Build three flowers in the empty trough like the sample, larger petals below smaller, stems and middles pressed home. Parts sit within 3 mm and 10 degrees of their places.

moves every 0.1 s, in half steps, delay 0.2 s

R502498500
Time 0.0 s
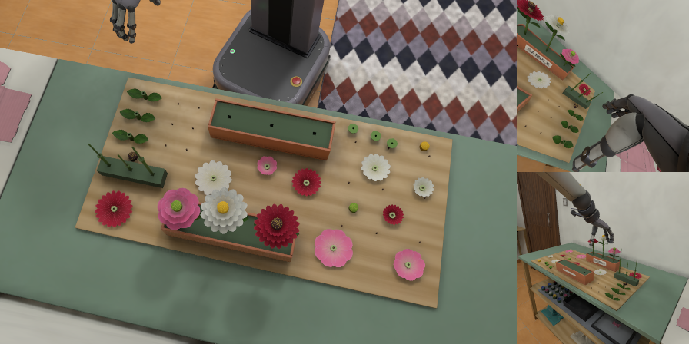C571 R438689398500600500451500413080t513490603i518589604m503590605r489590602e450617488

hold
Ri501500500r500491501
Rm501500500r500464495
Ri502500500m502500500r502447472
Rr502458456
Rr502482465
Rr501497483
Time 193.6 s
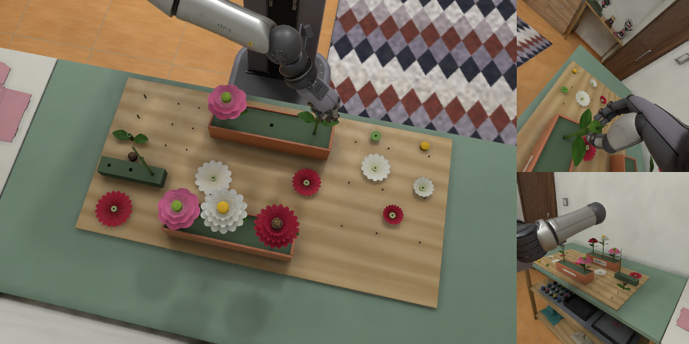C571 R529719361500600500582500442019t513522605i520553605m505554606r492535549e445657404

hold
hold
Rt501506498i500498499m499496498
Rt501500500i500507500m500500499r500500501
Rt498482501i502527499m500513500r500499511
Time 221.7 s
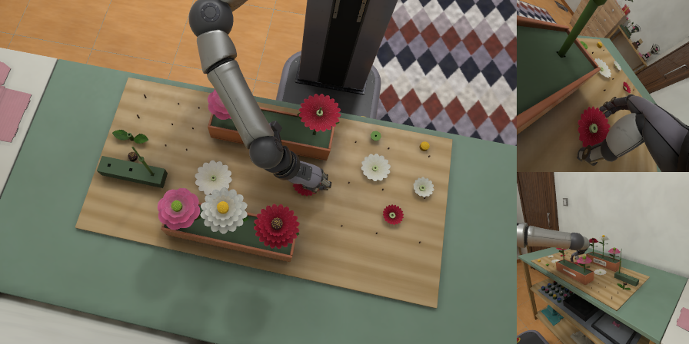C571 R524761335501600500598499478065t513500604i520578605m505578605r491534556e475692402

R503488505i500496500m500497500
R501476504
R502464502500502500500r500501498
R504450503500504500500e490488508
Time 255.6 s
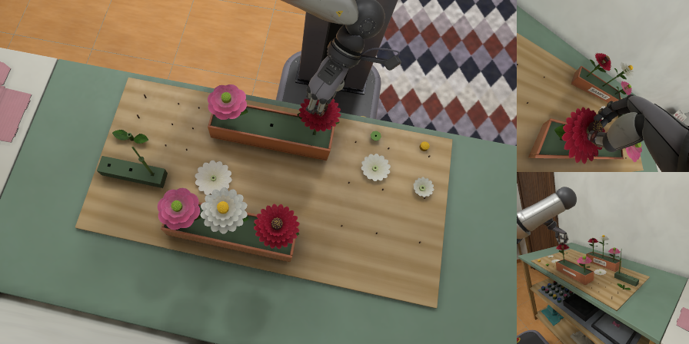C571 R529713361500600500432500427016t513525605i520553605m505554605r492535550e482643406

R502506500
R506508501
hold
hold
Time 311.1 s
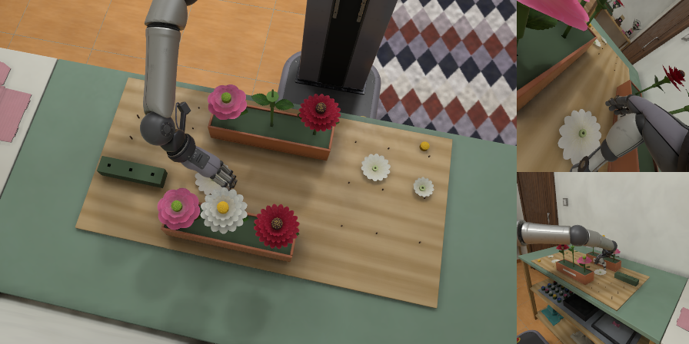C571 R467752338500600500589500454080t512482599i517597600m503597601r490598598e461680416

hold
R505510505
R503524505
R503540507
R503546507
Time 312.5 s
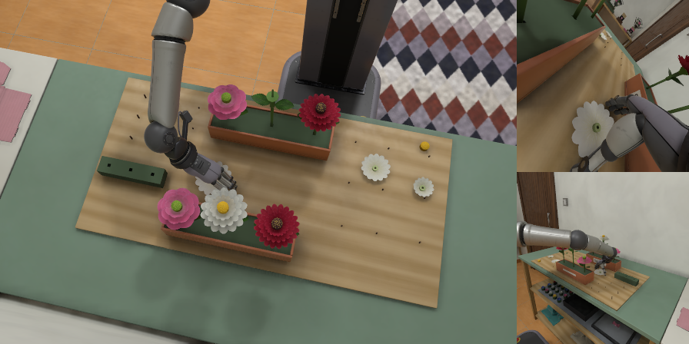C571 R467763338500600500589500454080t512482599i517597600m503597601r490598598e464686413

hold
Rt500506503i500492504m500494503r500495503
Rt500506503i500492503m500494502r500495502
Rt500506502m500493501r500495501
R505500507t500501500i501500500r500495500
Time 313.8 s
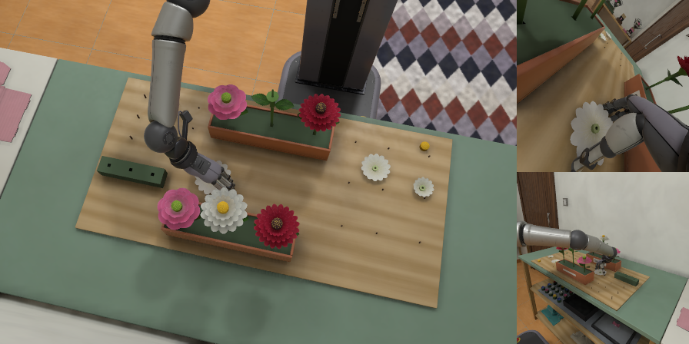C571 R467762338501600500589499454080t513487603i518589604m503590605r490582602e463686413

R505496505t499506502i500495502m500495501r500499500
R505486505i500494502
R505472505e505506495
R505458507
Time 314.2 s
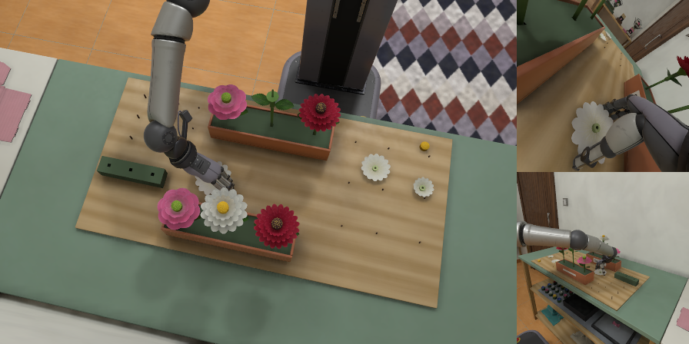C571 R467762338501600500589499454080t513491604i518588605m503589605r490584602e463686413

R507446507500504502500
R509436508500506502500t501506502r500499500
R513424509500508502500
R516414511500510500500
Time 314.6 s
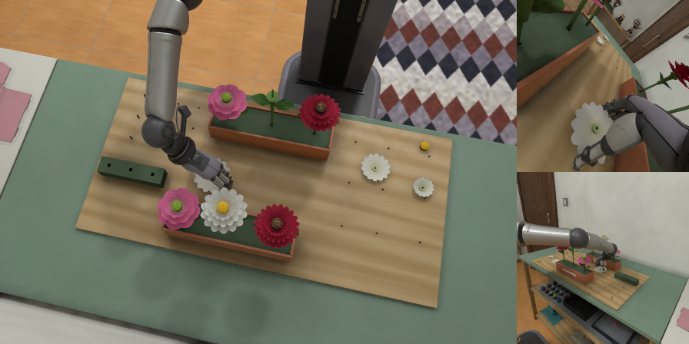C571 R467755339500600500588500453080t512491604i518587605m503586606r490584602e461683415

R524404515500512500500
R529394520502514500500r500498500
R540388526502518500500
R549386532502520500500
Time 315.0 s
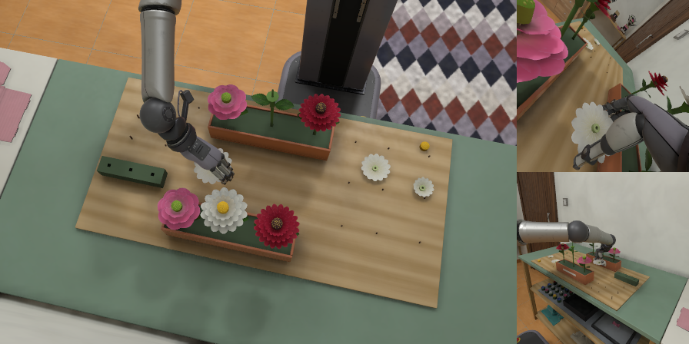C571 R469740340500600500585500447080t513492604i518586605m503586606r490583602e458674421

R558386537500520500500e486460550
R566390541500520500500e489468549
R571394544500522500500
R577398547500522500500
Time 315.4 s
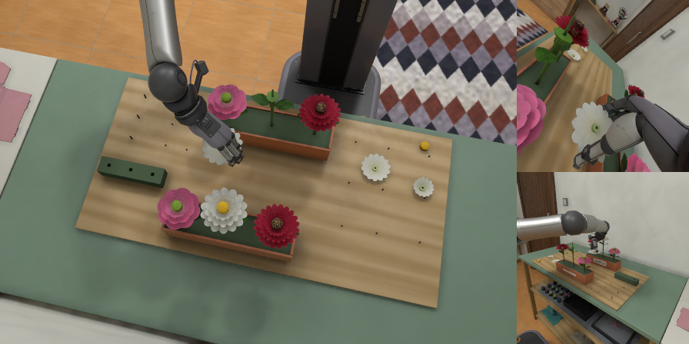C571 R476723344499600500579500439080t513492604i518586605m503586606r490581602e455664430

R578402549500520500500
R578406549500518500500
R571414546502516500500
R564426539502512498500
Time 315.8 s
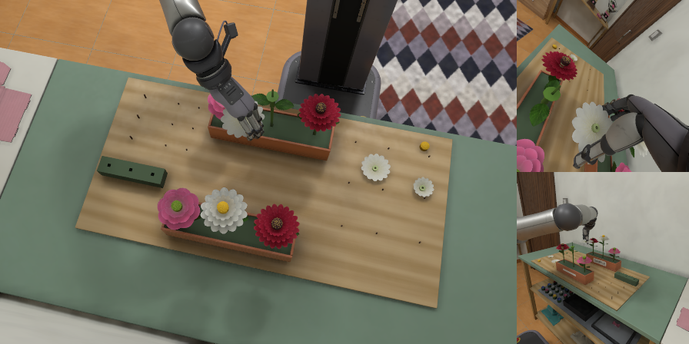C571 R489703352499600499570500429080t513493604i518586605m503586606r490581602e453658439

R553444534502508498500
R545464531
R532484524500504500500
R520498514
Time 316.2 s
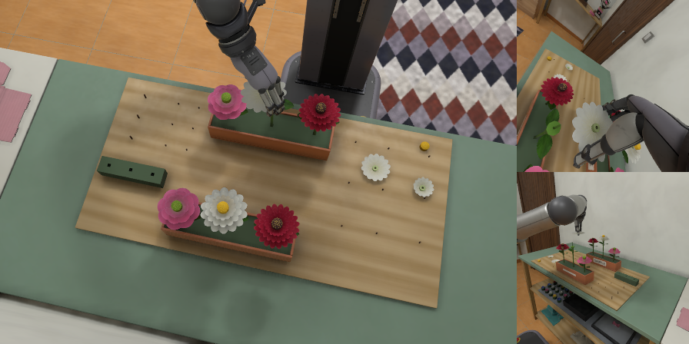C571 R498692358499600500565501424080t513493604i518586605m503586606r490581602e454653443

R509504504
R506506501
R504506499
hold
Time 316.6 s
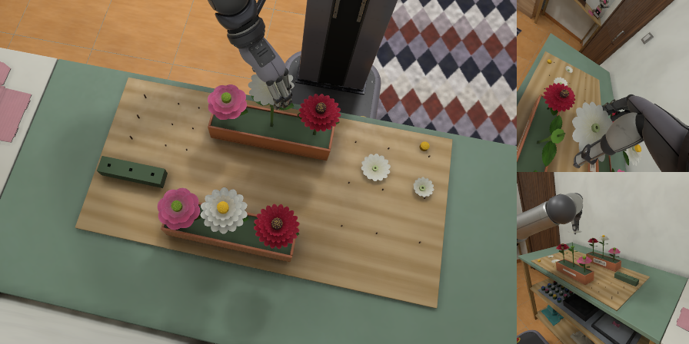C571 R502690361499600500564500423080t513493604i518585605m503586606r490581602e454652445

hold
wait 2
Rt499503501
hold
hold
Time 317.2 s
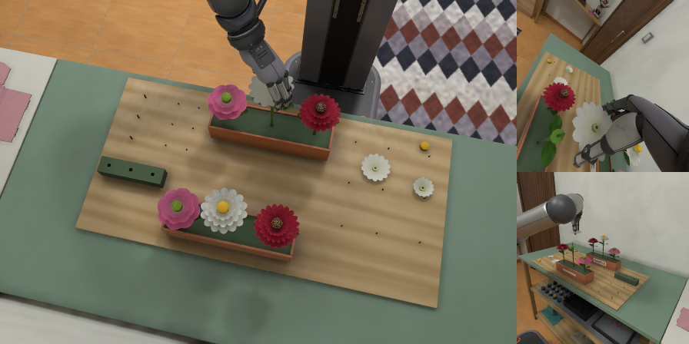C571 R502690360499600500564501423079t513494605i518585606m503586606r490581602e455652444

hold
R506502503
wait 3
R506500503
hold
hold
R506508513
R508518524
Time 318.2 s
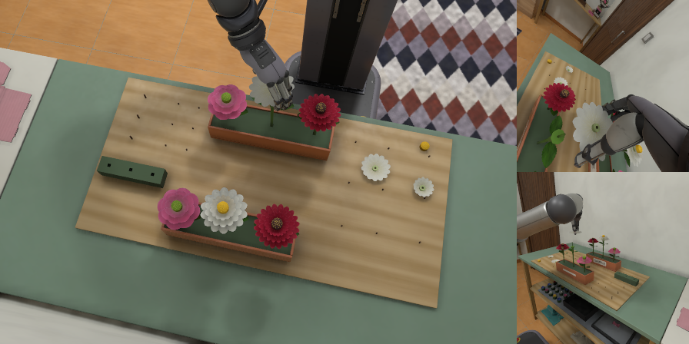C571 R502691361499600500564501423079t512494605i518585606m503586606r490581602e455652444

R508532534t501502501i500497501
R509542536e481544523
R509552530
R506556520t500503501
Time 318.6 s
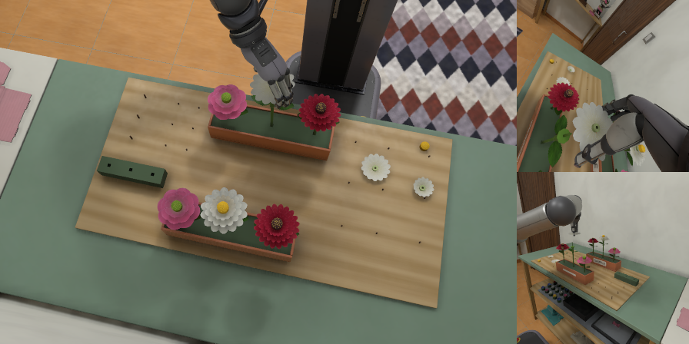C571 R503693363499600500564500423079t512494605i518585606m503586606r490581602e453654446

R504544509
R503528505
R504514503
R502508502
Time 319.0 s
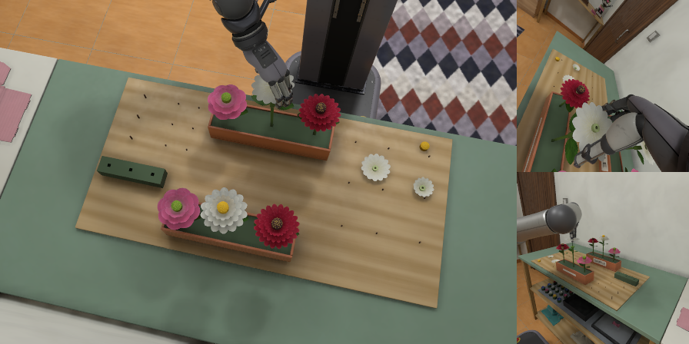C571 R503701367499600500564500423078t513494605i518584606m503586606r490581602e451659449

hold
R503504505
R505502505
R507502503
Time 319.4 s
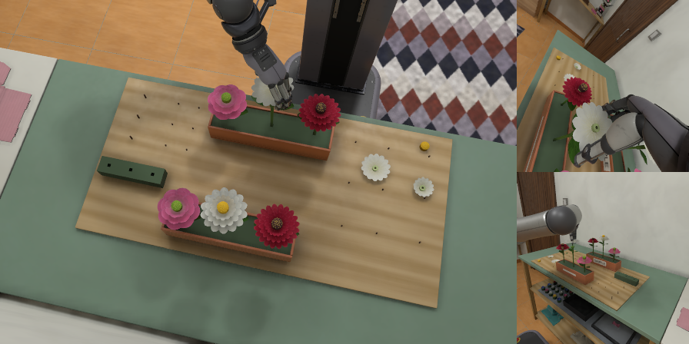C571 R503703367499600500564501423078t513494605i518584606m503586606r490581602e451660449

R508502501
R506502499
hold
R502502500
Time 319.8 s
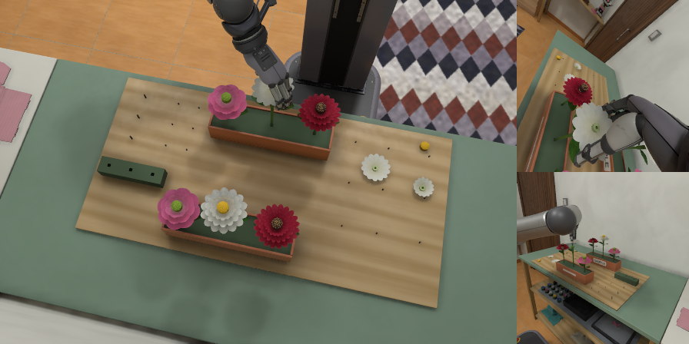C571 R503704367499600500564501423078t513494605i518584606m503586606r490581602e451660449

R504502503
R506504503
R506506503
R504510503
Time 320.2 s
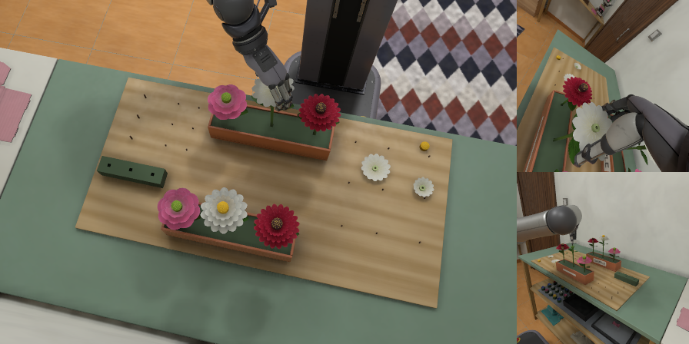C571 R503704367499600500564501423078t513494605i518584606m503586606r490581602e451660449

hold
hold
hold
hold
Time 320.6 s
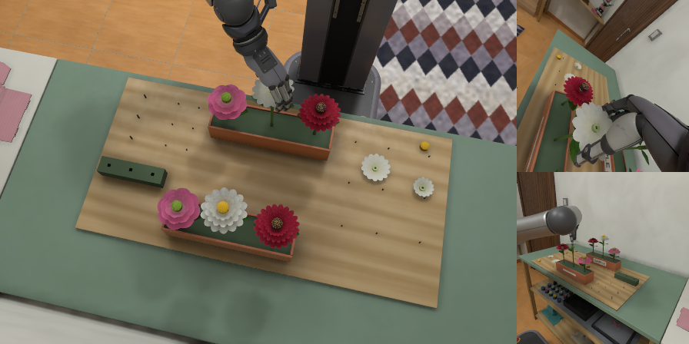C571 R503705367499600500564500423078t513494605i518584606m503586606r490581602e451660449

R504510503
R504518503
R504528503
R506530503
R506524503
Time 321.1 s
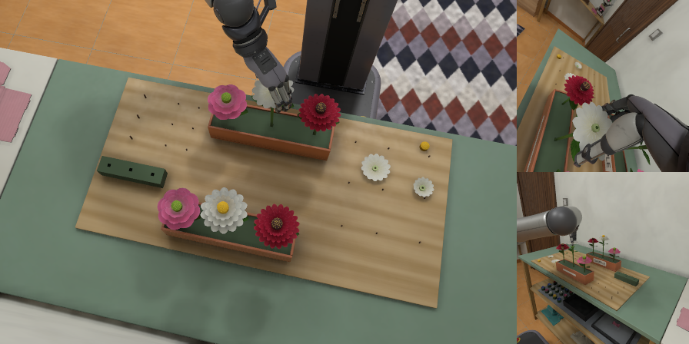C571 R503706367499600500564500423078t513494605i518584606m503586606r490581602e451660449

R504516503
R504508503
hold
hold
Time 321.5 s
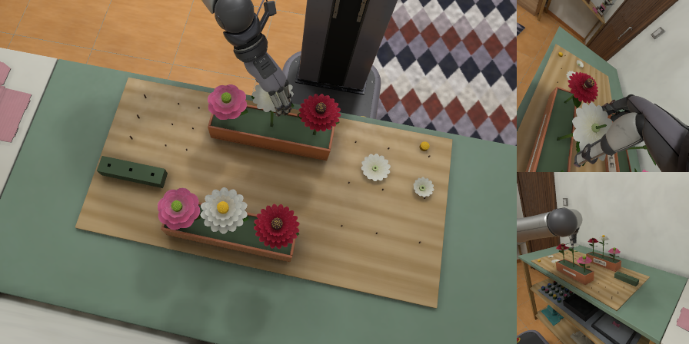C571 R503710367499600500564501423078t513494605i518584606m503586606r490581602e451661448

hold
Rt500501500i500499500
Rt500499500i500501500m500501500r500501500
Rt500498499i500503499m500503499r500503500
Rt500497499i500504498m500504499r500504500
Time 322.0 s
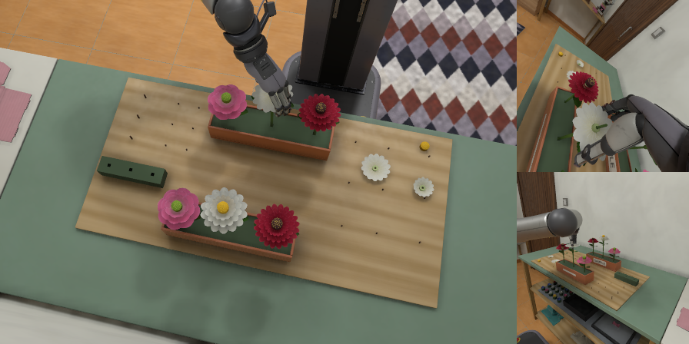C571 R503711367499600500564500423078t513494605i518583606m503586606r490581602e451661448

Rt500496499i500505498m500505499r500505500
Rt500490495i500511494m500508496r500514496
Ri500514493
Rt500494497i500508495
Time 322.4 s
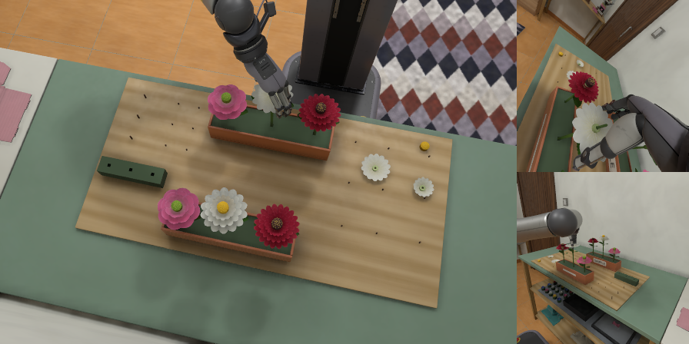C571 R503711367499600500564501423080t512490603i518586605m503591605r490587602e451661448

Ri500503498m500502499
hold
Rt500499499
Rt500500499
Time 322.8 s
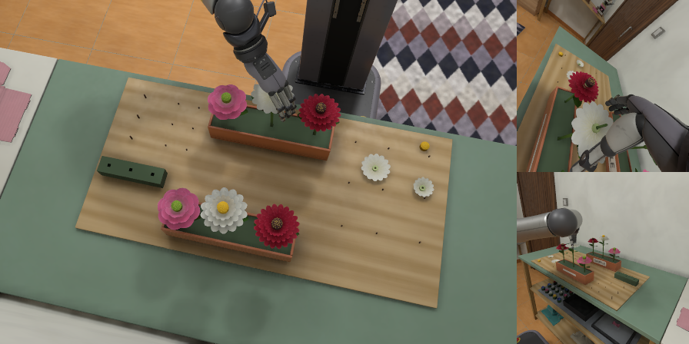C571 R503711367499600500564501423080t513482600i518597600m503596601r490597598e451661448

hold
R504498503
R504480503
R506460501
R517440497500502500500
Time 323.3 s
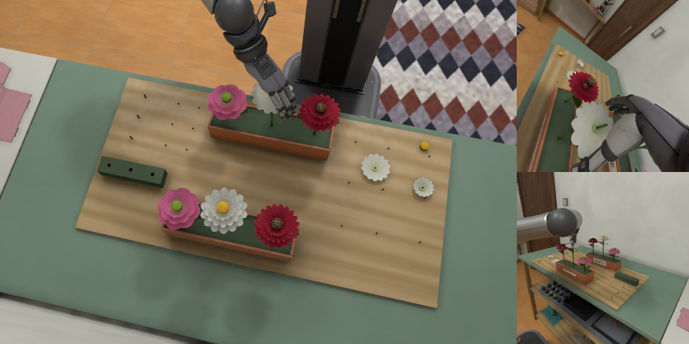C571 R503711367499600500564501423080t513482599i518597600m503597601r490598598e451661448

R534434492500506500500
R569452479500512500500
R600482466500518500500
R622506458500524500500e554426408
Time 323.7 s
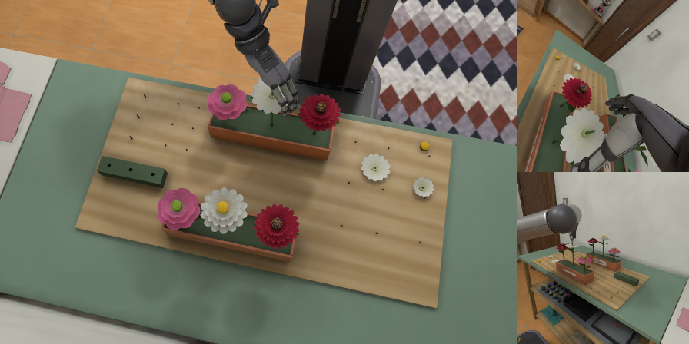C571 R504704367499600500563500423080t513482599i518597600m503597601r490598598e452658448

R629520455500530500500e570428399
R631524456498532500500e585434396
R629528455498534500500e599442397
R628536457498536500500e609456397
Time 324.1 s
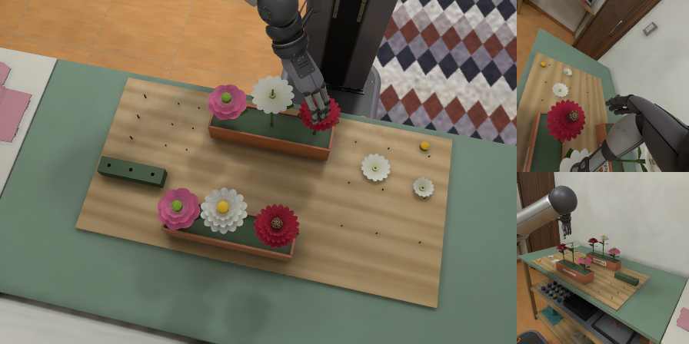C571 R522701360499600501552501415080t513482599i518597600m503597601r490598598e462643434

R624546458498538500500e615474400
R615562461498538498500e614496402
R605578463498538498500e609520407
R591596469498538498500e600540411
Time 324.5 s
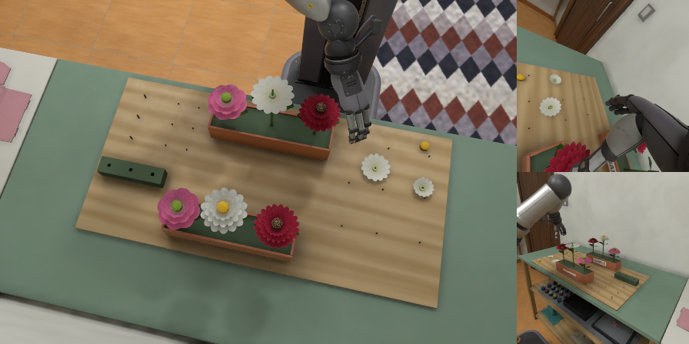C571 R541705353499600501536501407080t513482599i518597600m503597601r490598598e482633416

R578608476498536500500e591560418
R561620481498534500500
R545624486498530500500
R530622491498526500500
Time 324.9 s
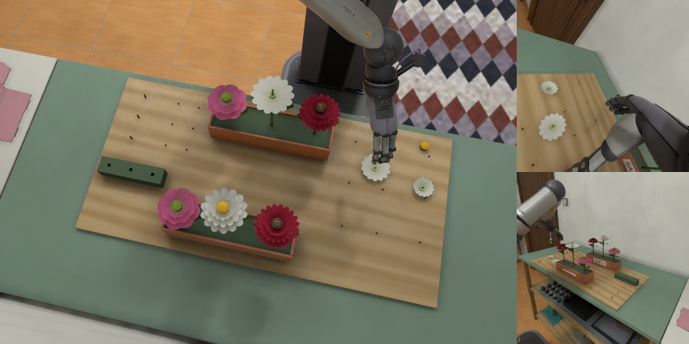C571 R560721346499600501512501401080t513482599i518597600m503597601r490598598e503637400

R521610496498520500500
R512588500500514500500
R506562501500510500500
R504536501
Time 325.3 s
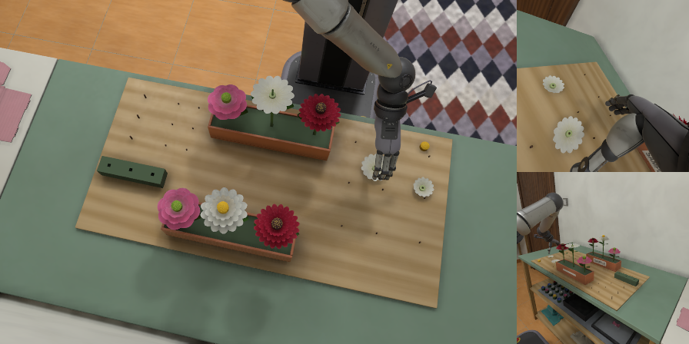C571 R566742344499600500495500400080t513482599i518597600m503597601r490598598e515650391

R502518500
hold
hold
hold
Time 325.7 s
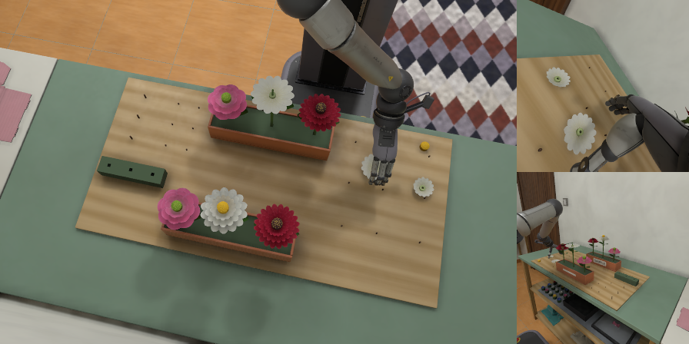C571 R567750344499600500491500400080t513482599i518597600m503597601r490598598e518655388

R504502503
hold
Ri500500501
Rt500501501i501498502m501499500r500493502
Rt500504503i502495503m501497502r500465501
Rt500506503i502493503m502495503r501444482
Rt500506503i501495503m501494504r502449460
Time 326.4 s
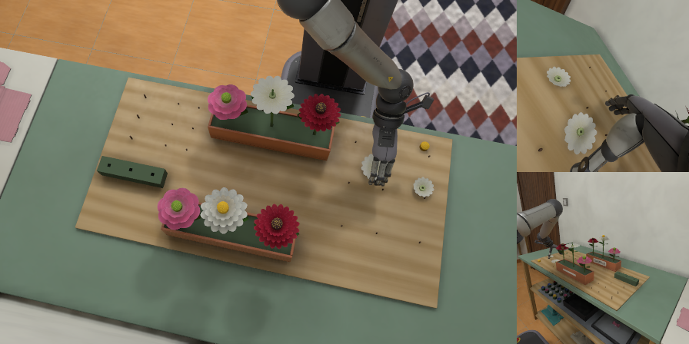C571 R567750344499600500491500400080t513482599i518597600m503597601r490597598e518656388

Rm501496502r500473462
Rr501493476
hold
Rr500500496
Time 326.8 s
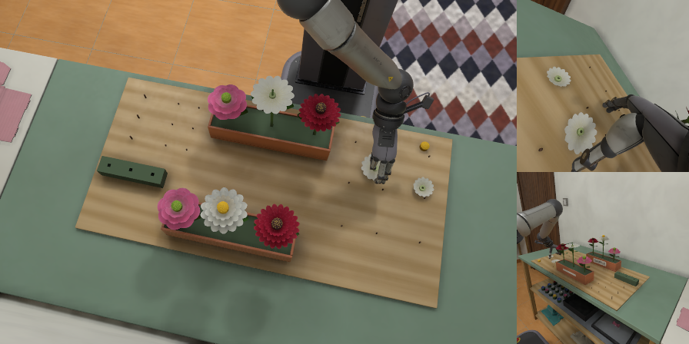C571 R567750344499600500491500400080t512488603i520590604m505590605r491534565e518656388

R502508500t500503501i500496501m500498500r500500498
R502520500498500500500t500506502i500494502m500497501r500500498
R502534500t500502501i500497501m500499501r500500499
R504546501i500501500m500498500
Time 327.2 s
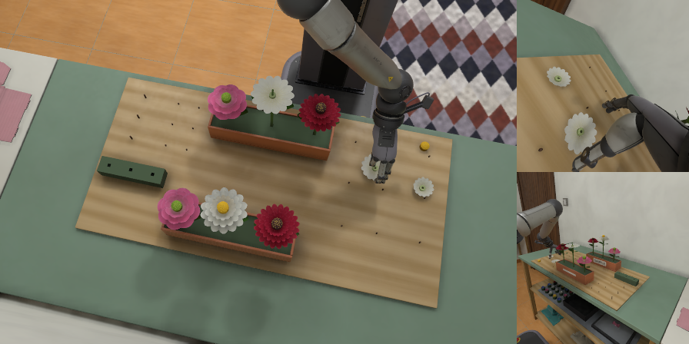C571 R567750344499600500491500400080t512490603i520588604m505590605r491534556e518656388

R504548501r500500501
R504542503e489536492
R502528500
R502516502
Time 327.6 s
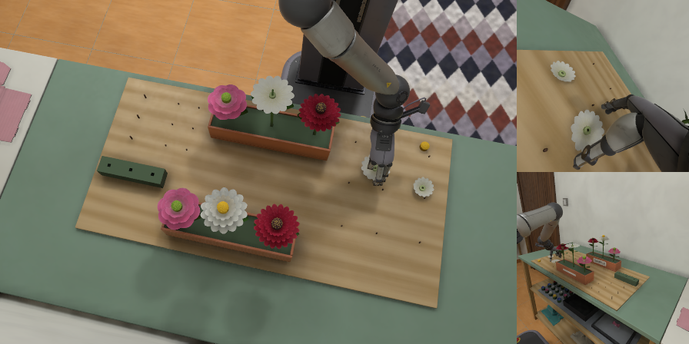C571 R567756344500600500491500400080t513492604i520586605m505587606r491534555e520660387

R502508500
hold
hold
hold
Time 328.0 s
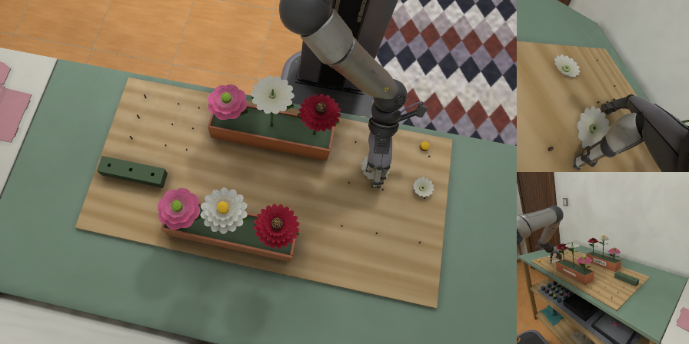C571 R567761344500600500491500400080t512492604i520587605m505586605r491534556e520664386

R502502502
hold
Rt500507501i500495501m500495500
hold
Ri500496500m500495500
Rt500503500i500497500m500495500
Rt500503500m500495500
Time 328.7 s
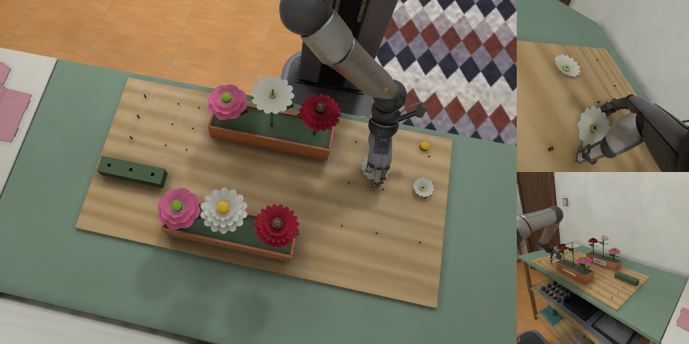C571 R567761344500600500491500400072t513498605i519582606m505582605r491534556e520664386

Ri500497500m500495500
Rt500498500m501500500
Rm500501500
Ri501498500
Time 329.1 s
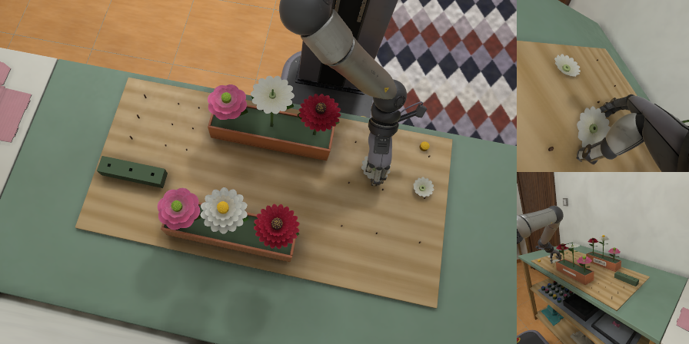C571 R567761344500600500491500400066t513499605i519579606m505578605r491534556e520664386

Rt500499500i501497500
hold
Rt500499500i500497500
hold
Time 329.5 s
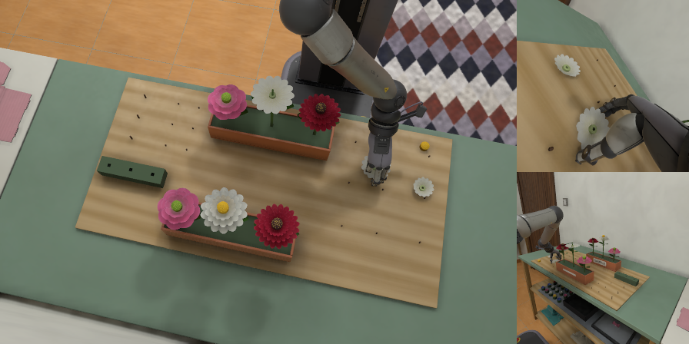C571 R567761344500600500491500400068t513497605i520577606m505579605r491534556e520664386

Ri500497500
Rt500502501i500501500m500499500
Rt500505501i499500500m500498500r500500498
hold
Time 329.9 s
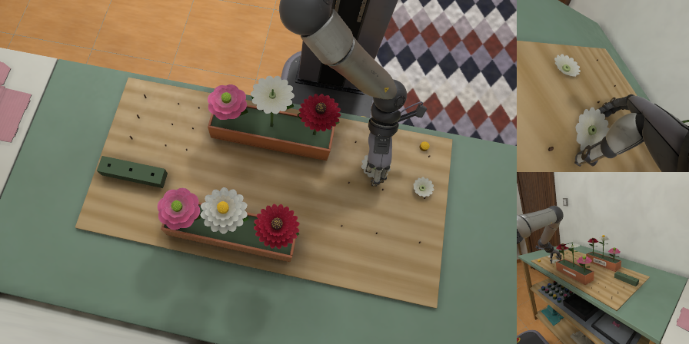C571 R567761344500600500491500400069t512495605i520574606m505579605r491534556e520664386

R502500500r500500497
R502494500t500502500i500498500
R504484501t500501500m500499500r500500498
R504470503500498500500r500501498
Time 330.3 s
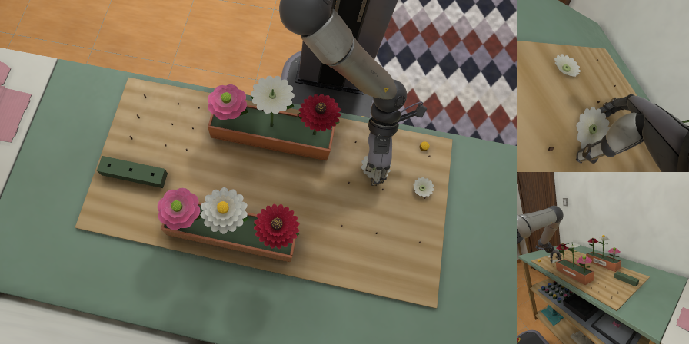C571 R567761344500600500491500400066t512498605i520576606m505577605r491534553e520664386

R502458502500496500500t500502500
R500444502500494500500m500499500
R497432504500490500500i500498500
R495420505500488500500t500503500
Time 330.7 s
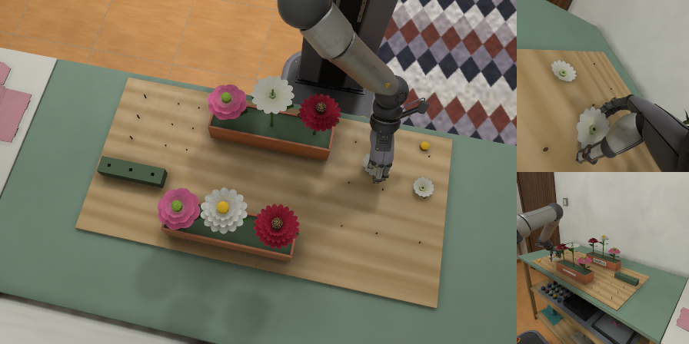C571 R567755344500600500492499400065t512498605i520575606m505577605r491535551e519660387

R491406506500484500500i500497500m500499500
R482394509500480500500e435430541
R471384511500474500500t500503500m500498500e421426552
R457380514500470500500i500497500e408428564
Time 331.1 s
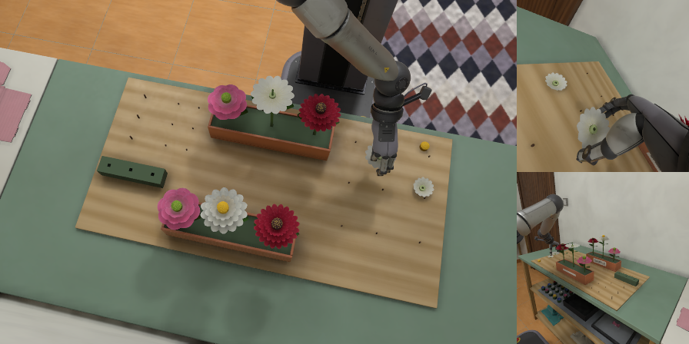C571 R565743344500600499499499400064t512499605i520575605m505576605r491535551e514650391

R443380520500466500500t500504501m500498500e400434577
R430386523500466500500i500496500e388448585
R419396527500464500500e380468593
R407408531502464502500e372492596
